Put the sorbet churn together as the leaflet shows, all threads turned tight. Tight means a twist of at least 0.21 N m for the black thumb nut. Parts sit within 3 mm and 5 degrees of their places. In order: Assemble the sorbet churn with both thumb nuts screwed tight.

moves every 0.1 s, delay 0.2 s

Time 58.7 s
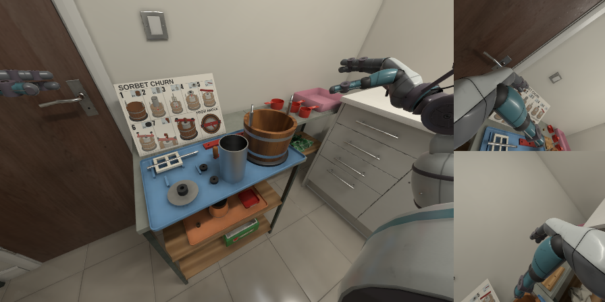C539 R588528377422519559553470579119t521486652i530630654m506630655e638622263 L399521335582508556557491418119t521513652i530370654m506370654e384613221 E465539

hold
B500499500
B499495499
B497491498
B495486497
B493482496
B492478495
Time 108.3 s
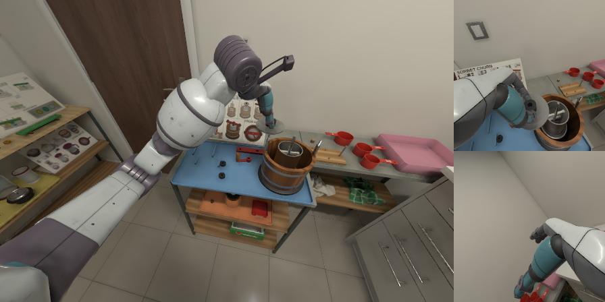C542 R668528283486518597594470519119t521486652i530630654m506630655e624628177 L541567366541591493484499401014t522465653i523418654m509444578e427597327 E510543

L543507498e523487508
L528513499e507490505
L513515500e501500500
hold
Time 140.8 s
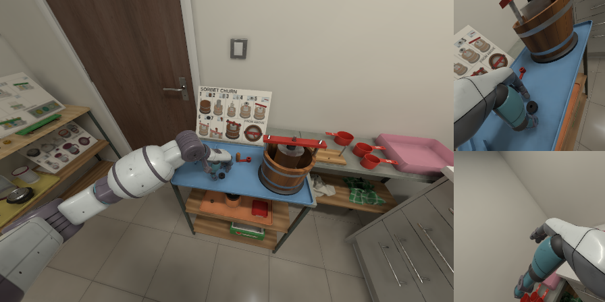C542 R668527283486518597594470519119t521486652i530630654m506630655e624628177 L494638363500600500425500434030t522477653i522407655m508446593e376608292 E510543

L500500500
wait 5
Lt500495500i500503500
Lt500492500i501507500
Lt500489500i501510500
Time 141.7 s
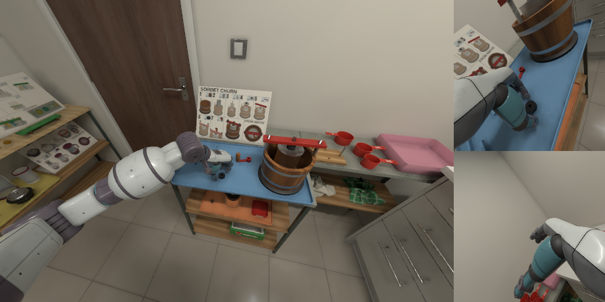C542 R668527283486518597594470519119t521486652i530630654m506630655e624628177 L494639363500600500425500434030t522477653i522407655m508446593e376609292 E510543

Lt500489500i501511500
Lt500500499i500501500
Lt500491498i501509498m500500498
Lt502482495i503518495m500501496
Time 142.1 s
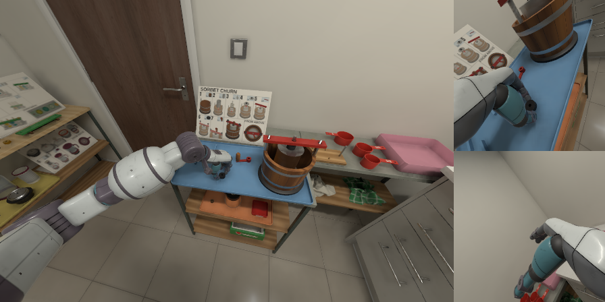C542 R668527283486518597594470519119t521486652i530630654m506630655e624628177 L494639363500600500425500434014t522466654i523417655m508446593e376609292 E510543

Lt502475492i504524492
Lm500500496
Lt502476492i503524492m500500496
Lm500500496
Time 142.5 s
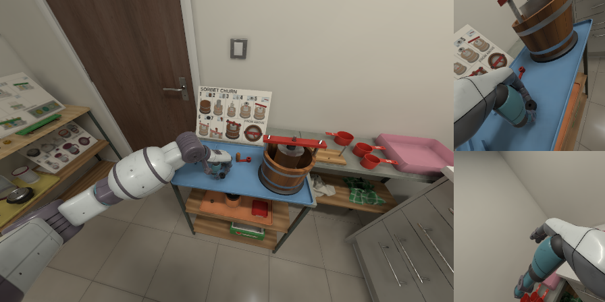C542 R668527283486518597594470519119t521486652i530630654m506630655e624628177 L494639363500600500425500434011t522464653i524419654m508447590e376609292 E510543

Lm500500496
Lt503476493m500500496
L501493500
L503481500500499500500m500500496
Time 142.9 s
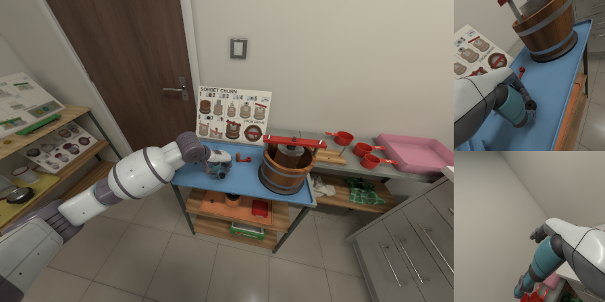C542 R668527283486518597594470519119t521486652i530630654m506630655e624628177 L494639363500600500425500434011t521464653i523419654m508446584e376609292 E510543

L506469501500497500500
L511461501500497500500
L516456500500497500500m500498499
L520454500500497500500
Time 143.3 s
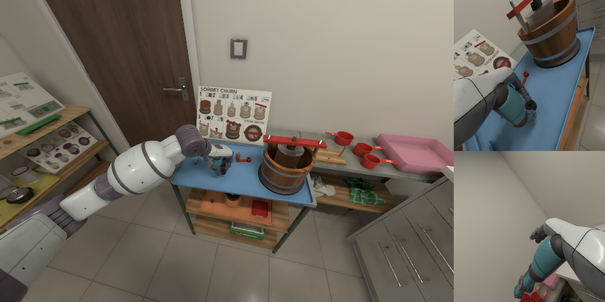C542 R668527283486518597594470519119t521486652i530630654m506630655e624628177 L496629363500600500427500432011t521464653i523419654m509446580e378607294 E510543

L522454501499496500500e525487530
L523453501499496500500
L523453501500497500500
L523452501500497500500
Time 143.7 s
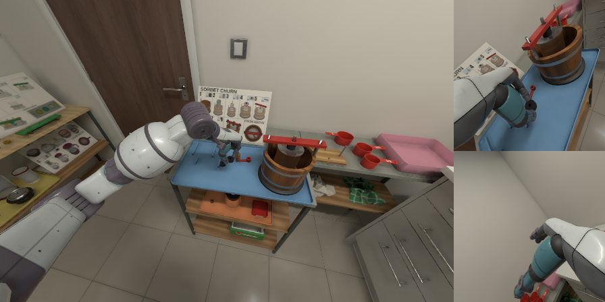C542 R668527283486518597594470519119t521486652i530630654m506630655e624628177 L504609363501600500430500428012t521464653i523419654m509444579e387603305 E510543

L523453500500496500500
L525454500500496500500
L530459500500496501500
L537465500500496501500
